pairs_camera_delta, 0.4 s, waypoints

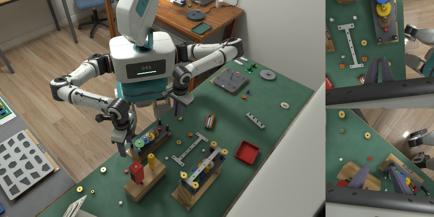R -161 171 1024, -2 66 75, 23 -73 64, 64. L 72 31 1157, -2 66 75, -72 -53 44, 11. Base. Camera 1029, 2 -65 -76

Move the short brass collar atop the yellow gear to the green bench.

R: position x=+48 y=-29 z=+43 rotation rx=+1.5 ry=-31.0 rz=-36.0 | L: position x=+69 y=-9 z=+61 rotation rx=+0.4 ry=+0.3 rz=-0.2 grip=-11 | base forward=+0 left=+0 turn_left=+0.0
